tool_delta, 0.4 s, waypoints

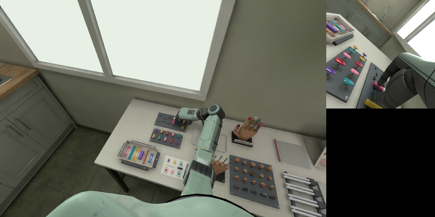R 113 780 561, -19 96 21, -90 -25 35, 7, tips 20 37 149, 21 75 150, 8 52 89, -14 48 79. Base. Head 41 49. Camera 847, 0 75 66, 100 0 0

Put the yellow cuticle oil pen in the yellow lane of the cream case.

R462479510501497499499t500500500i499499500m500500500r500500499 B500500500 E499500
